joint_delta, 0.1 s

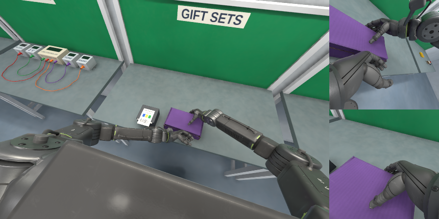R joints 46 27 -83 74 48 -31 68, 522 -28 61, -21 51 -84, 97 4 -22, 81, tips 14 -12 103, 18 89 104, 3 90 105, -11 90 102, -23 88 86. L joints 27 34 -84 92 10 -1 130, 360 -54 96, -23 -95 -20, -88 12 45, 35, tips 13 -16 105, 17 -63 106, 4 -64 105, -10 -63 103, -23 -65 91. Torso joints 888. Base. Head 17 57. Camera 121 21 744, 51 16 -84, 29 -96 0

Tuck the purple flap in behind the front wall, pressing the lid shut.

R472502519507418521534500t496502500i500500500m500500500r500500500l500500500 L466514521539488480485499t500500500i500500500m500501500r500499500 B500500500 E499500
